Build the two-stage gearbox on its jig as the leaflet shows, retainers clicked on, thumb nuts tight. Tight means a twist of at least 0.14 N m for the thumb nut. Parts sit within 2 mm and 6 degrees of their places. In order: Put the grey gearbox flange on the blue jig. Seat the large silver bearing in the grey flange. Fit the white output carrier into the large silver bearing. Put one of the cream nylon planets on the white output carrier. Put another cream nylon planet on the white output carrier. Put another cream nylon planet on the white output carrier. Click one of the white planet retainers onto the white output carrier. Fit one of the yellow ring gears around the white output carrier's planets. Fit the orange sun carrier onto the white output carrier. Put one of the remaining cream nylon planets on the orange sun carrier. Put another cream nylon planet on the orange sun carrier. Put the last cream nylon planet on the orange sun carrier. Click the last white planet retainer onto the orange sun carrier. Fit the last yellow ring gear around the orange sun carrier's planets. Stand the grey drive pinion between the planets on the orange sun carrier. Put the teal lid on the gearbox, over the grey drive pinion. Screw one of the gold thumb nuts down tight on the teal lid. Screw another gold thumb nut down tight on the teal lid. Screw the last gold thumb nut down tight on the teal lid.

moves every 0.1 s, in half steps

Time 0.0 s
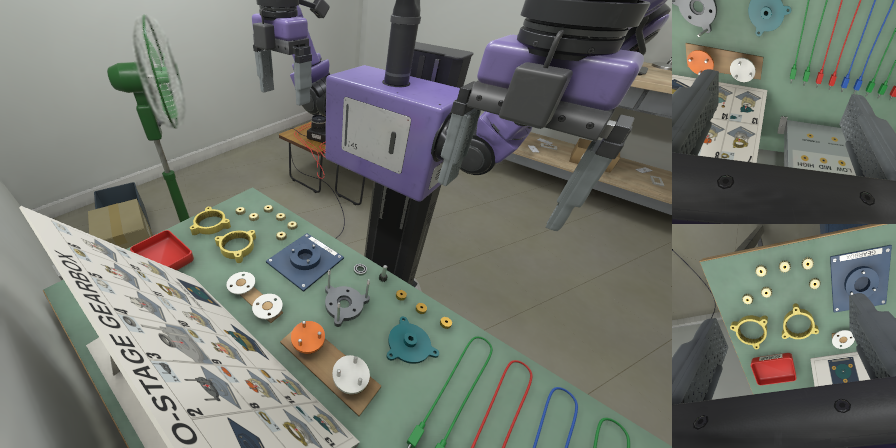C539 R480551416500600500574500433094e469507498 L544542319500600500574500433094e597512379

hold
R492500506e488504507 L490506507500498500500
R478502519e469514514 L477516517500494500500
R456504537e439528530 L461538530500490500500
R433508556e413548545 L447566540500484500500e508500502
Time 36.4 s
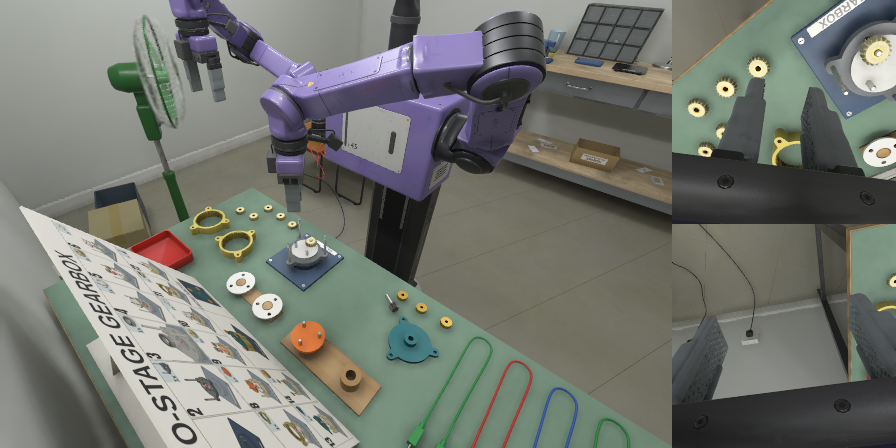C539 R426566461500600500574500433094e437549535 L484603396500600500499500400030e560523371

L479530536500550500500
L481528533500546500500e466528491
L487520523500534500500
hold
hold
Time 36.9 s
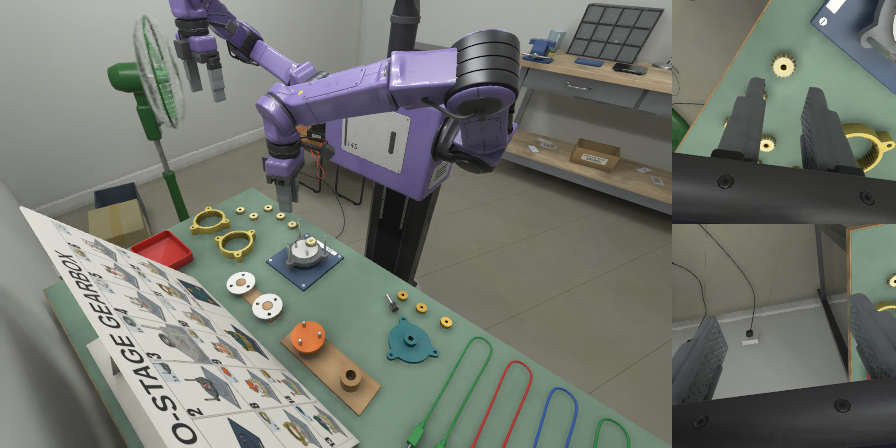C539 R426566461500600500574500433094e437549535 L480607402500600500472500404030e554527370

hold
L500500500
hold
L500504500500500500509
L500522500
L500544500
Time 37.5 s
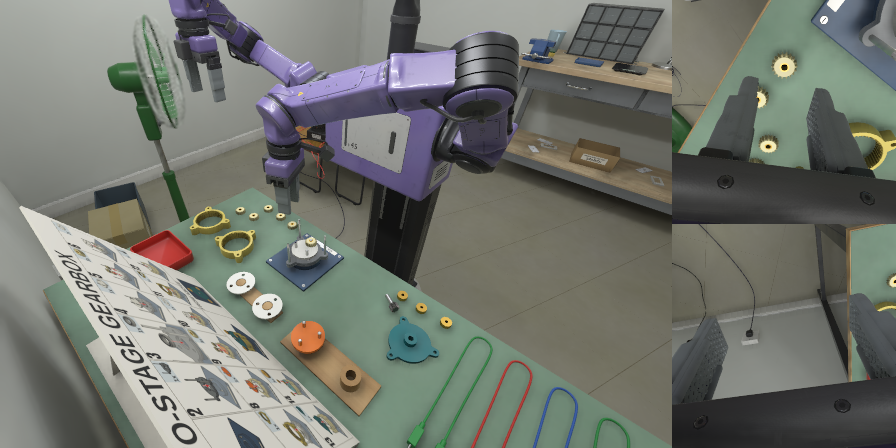C539 R426566461500600500574500433094e437549535 L480608402500600500471500404039e553528370

L500556500
L500558500
L500552500
L500546500e486520491
L501538502
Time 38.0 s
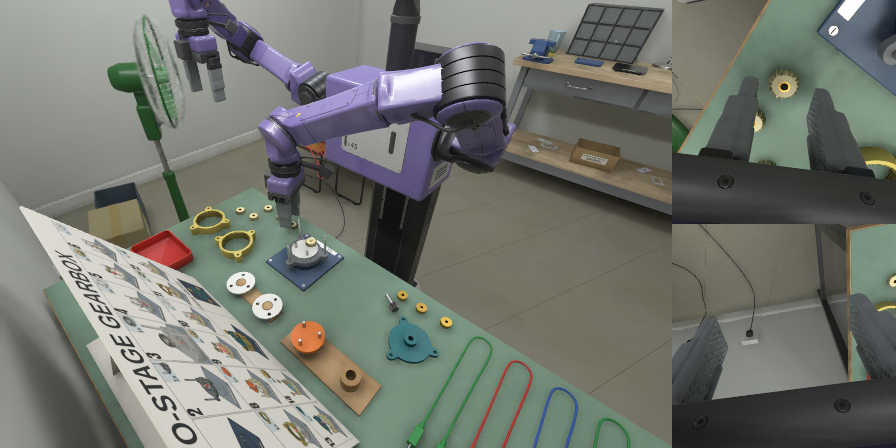C539 R426566461500600500574500433094e437549535 L480618402500600500471500404039e550531369

L500528500
L502518499
hold
hold
L500500500
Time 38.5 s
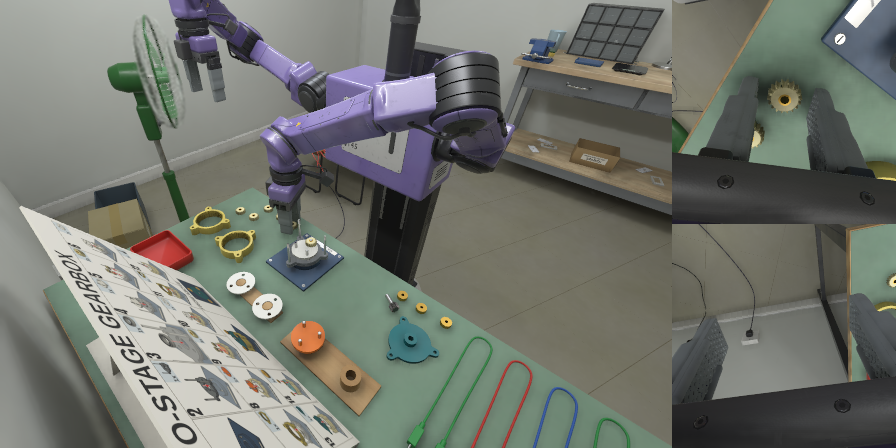C539 R426566461500600500574500433094e437549535 L480623402500600500471500404039e549533369

hold
hold
L500498500500500500461
hold
hold
L500500500
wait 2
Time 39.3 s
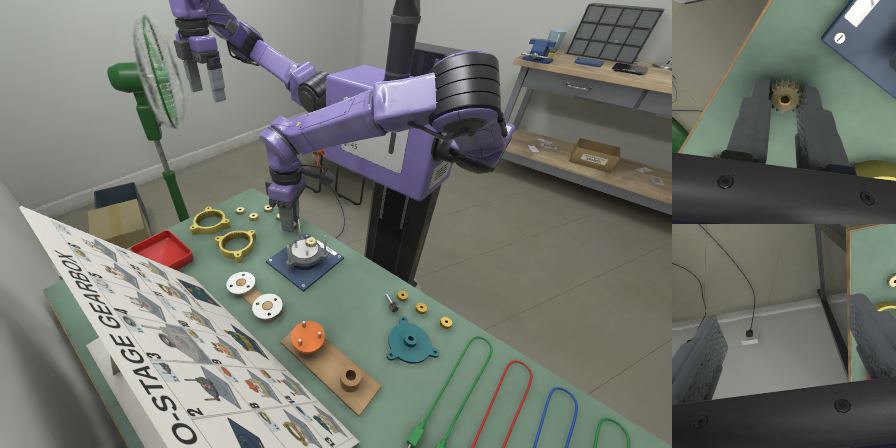C539 R426566461500600500574500433094e437549535 L480623402500600500471500404023e549533369

L500484500
L500462500
L500430500
L502408499e532470508
L501400502e532470508
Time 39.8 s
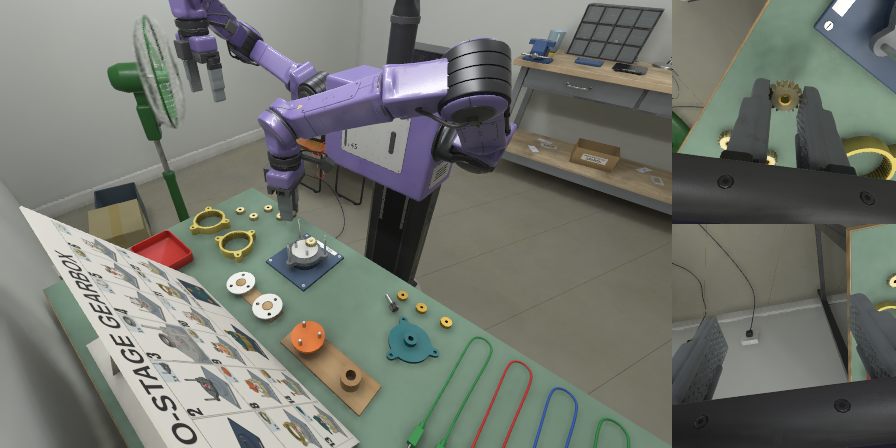C539 R426566461500600500574500433094e437549535 L480612402500600500471500404023e552529370

L502404499
L503420485500498500500
L508436464500496500500
L512452434500492500500
L518466406500490500500
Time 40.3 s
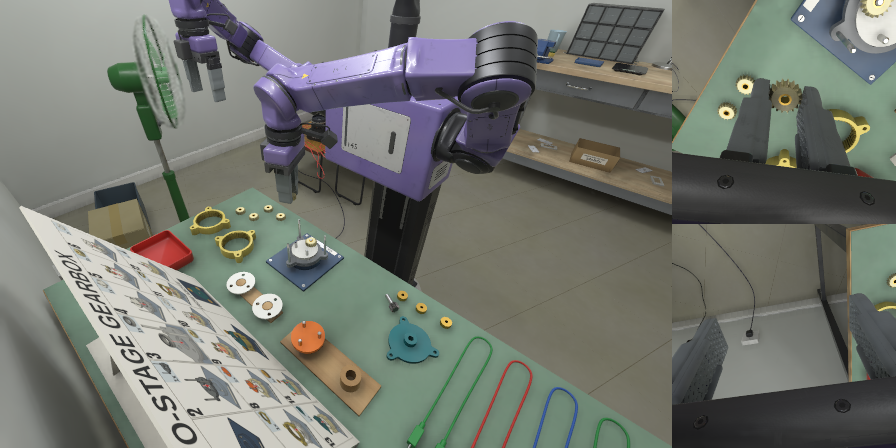C539 R426566461500600500574500433094e437549535 L481598396500600500473500404023e558525370

L522486388500490500500e545514462
L523502386500492500500e542522459
L519516404499492498500e530524463
L514524429
L509520457499496498500
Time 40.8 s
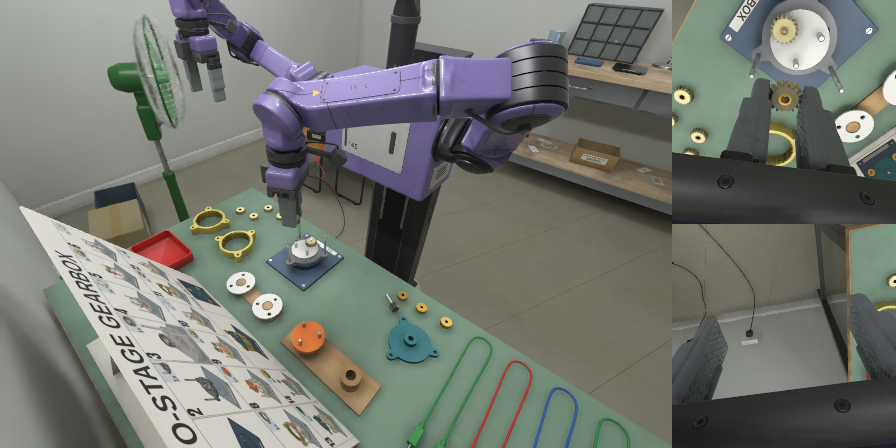C539 R426566460500600500574500433094e437549535 L485599377500600500479500402023e566529363

hold
hold
hold
hold
L500520500
L500540500
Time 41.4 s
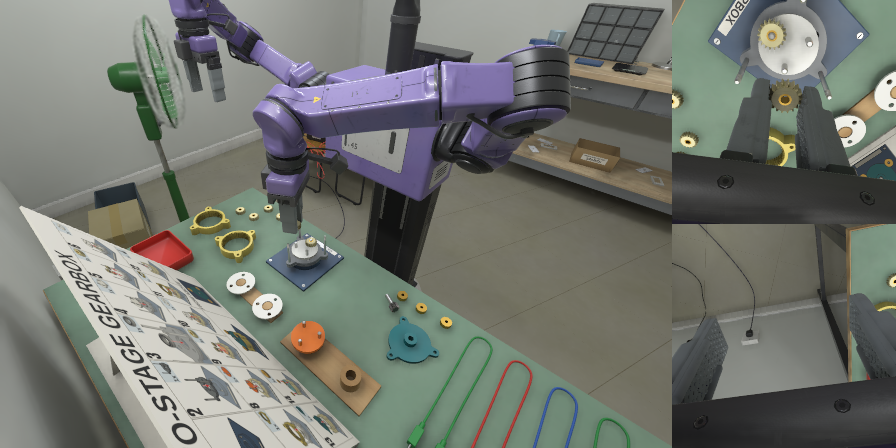C539 R426566461500600500574500433094e437549535 L485600375500600500479500402023e566530362

L500554500
L499554498
L500544500
L500534500
L501528502
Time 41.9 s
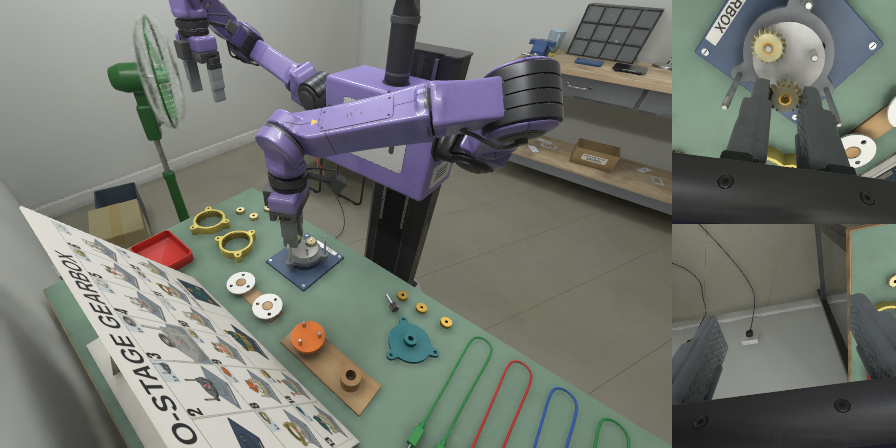C539 R426566461500600500574500433094e437549535 L485610375500600500479500402023e564532360

L500528500e497516490
L500522500e498514492
hold
hold
hold
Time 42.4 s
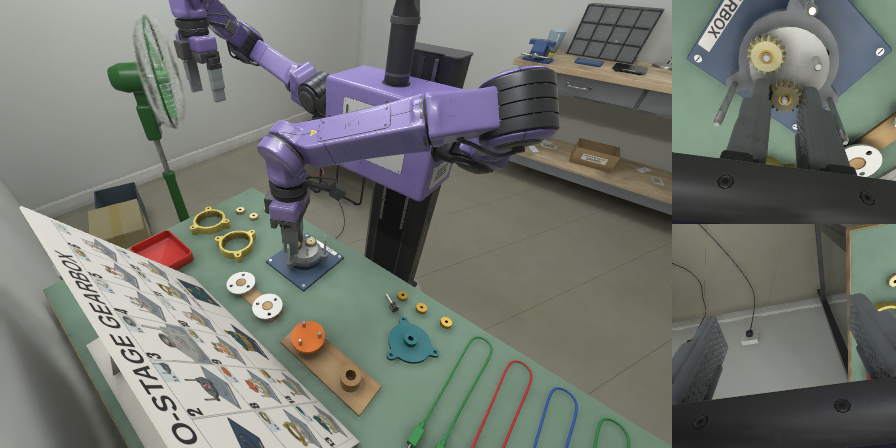C539 R426566461500600500574500433094e437549535 L485614375500600500479500402023e564534359

hold
L500500500500500500514
L500500500500500500507
hold
hold
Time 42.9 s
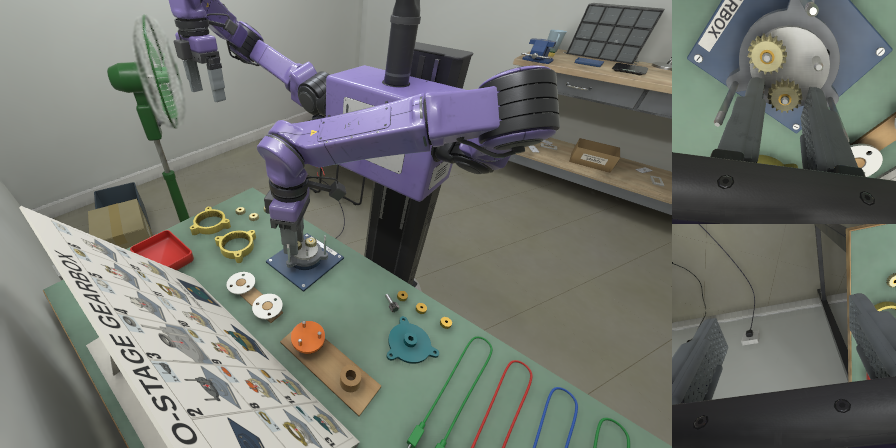C539 R426566461500600500574500433094e437549535 L485614375500600500479500402030e564534359

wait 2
L502484499
L502464499
L500442500
L499430503
L497436515500506500500
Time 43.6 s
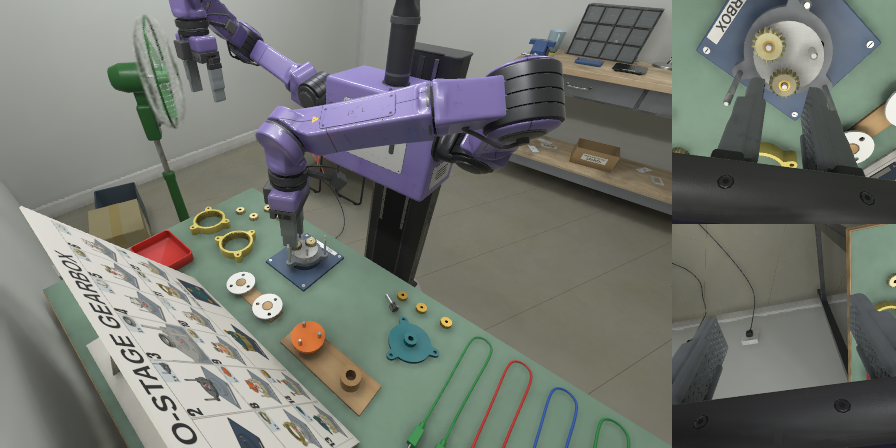C539 R426566461500600500574500433094e437549535 L485607375500600500479500402030e565531361

L490450532500512500500
L480470561500522500500e475490518
L471488586500528500500e459496522
L465504605500534500500e443502526
L462516616500536500500e435504530
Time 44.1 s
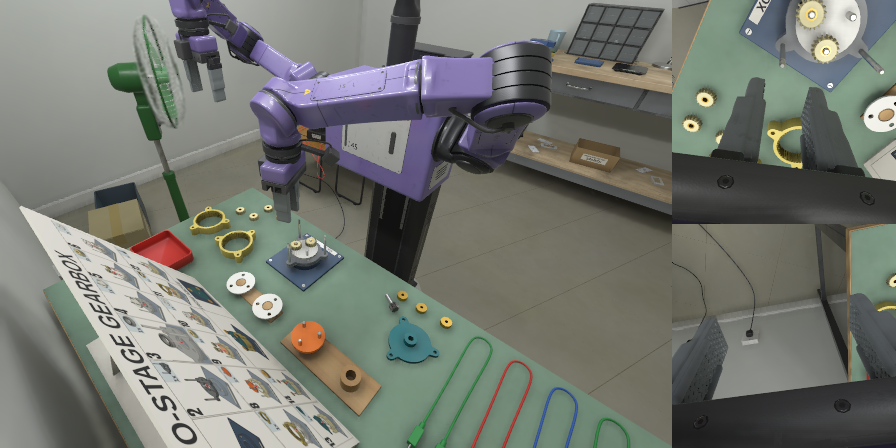C539 R426566461500600500574500433094e437549535 L481600387500600500466500406030e561529365

L462526616500538500500
L465532609500536500500
L473534589501530502500
L480530568503524501500
L488522541
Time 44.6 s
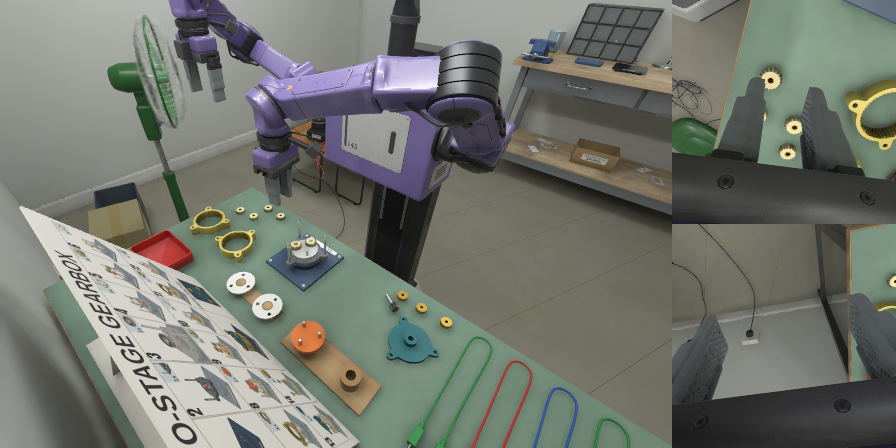C539 R426566461500600500574500433094e437549535 L475606407500600499445500416030e548531371

hold
hold
hold
hold
L500522500500500500509
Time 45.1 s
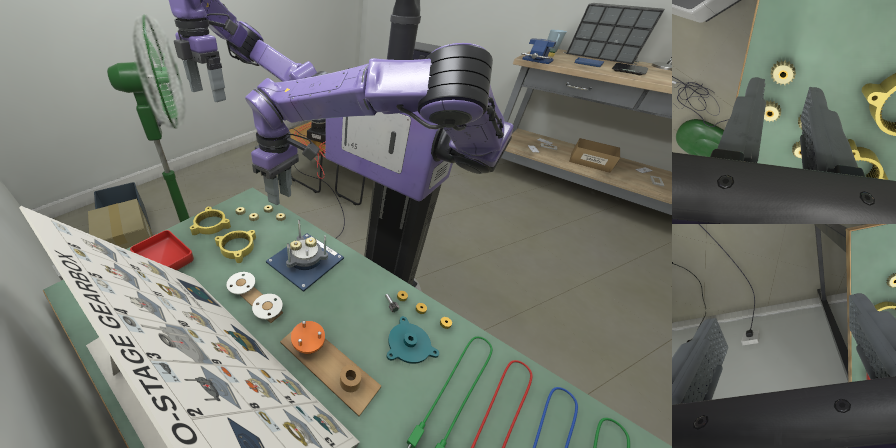C539 R426566461500600500574500433094e437549535 L474608409500600500443500418030e546531372

L500544500e489520492
L501558502e484526491
L501558502e485526492
L500554500e486522494
L500548500e488520495
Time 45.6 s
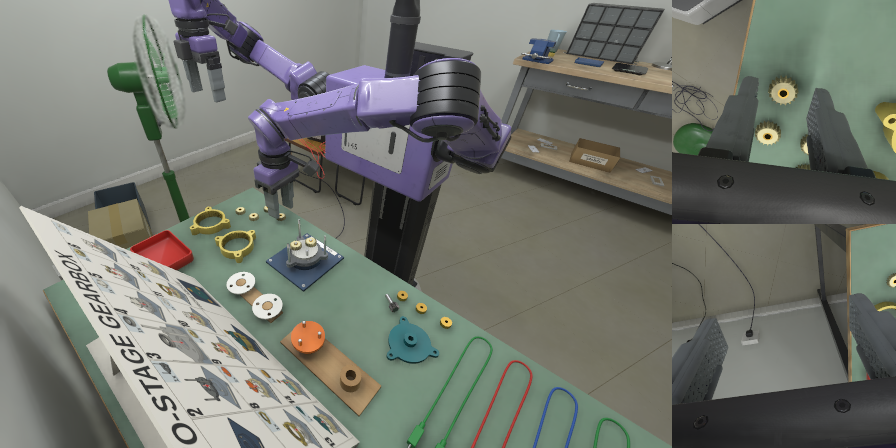C539 R426566461500600500574500433094e437549535 L474618409500600500443501418039e544536371

L500538500
L500528500
L502516499498502501500
hold
hold
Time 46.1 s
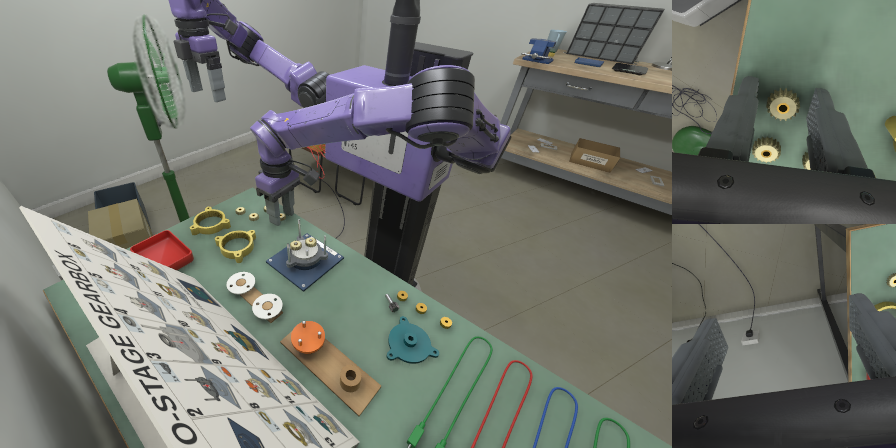C539 R426566461500600500574500433094e437549535 L474623409500600500442500418039e542538371

L500500500500500500500
hold
hold
L500500500500500500461
hold
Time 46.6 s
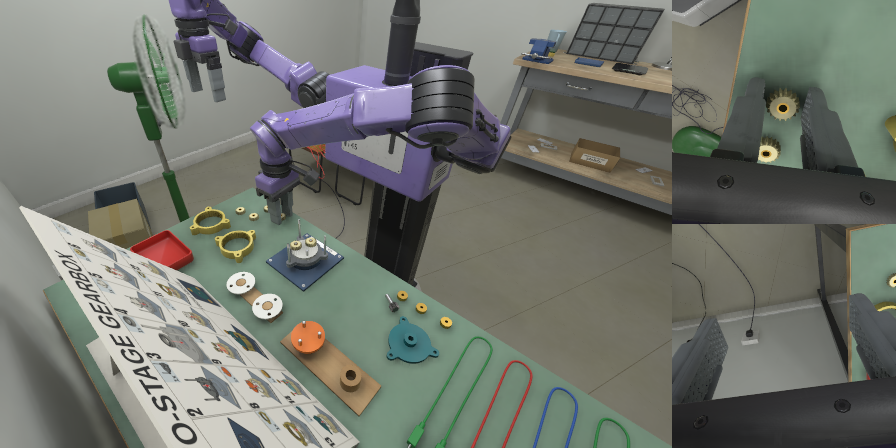C539 R426566461500600500574500433094e437549535 L474623409500600500442500418023e542538371

hold
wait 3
L500484500
L501464497500504500500
L507436487500514500500
L514418472500526500500e541480480
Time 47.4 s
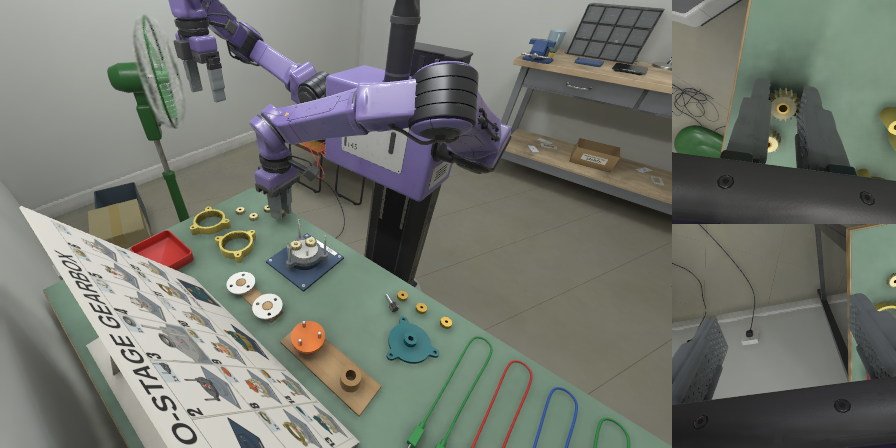C539 R426566461500600500574500433094e437549535 L474618409500600500441500420023e544536371

L524412448500534500500e556486465
L535416425500540500500
L541426408500542500500
L547438398499544498500
L551454391499544498500e581518448
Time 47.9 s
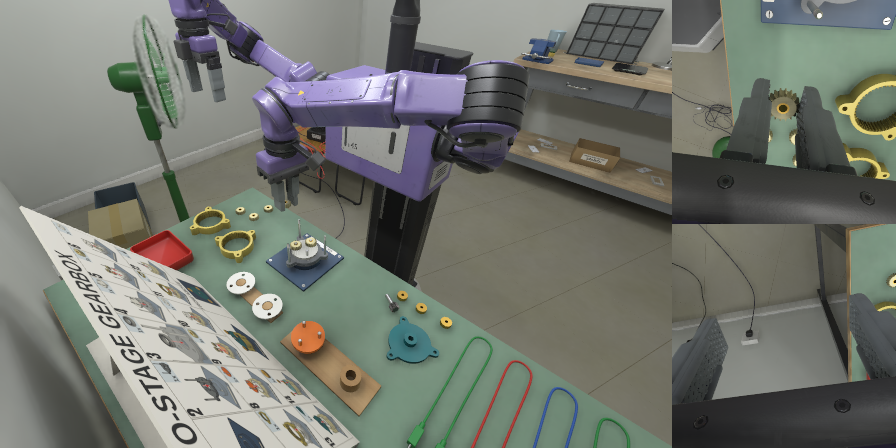C539 R426566461500600500574500433094e437549535 L479604397499600500424499435023e557534362

L552466386499544498500e579528449
L552482386499542498500e576536450
L551494391499538498500e569536456
L542506409499532498500
L533512430499526498500
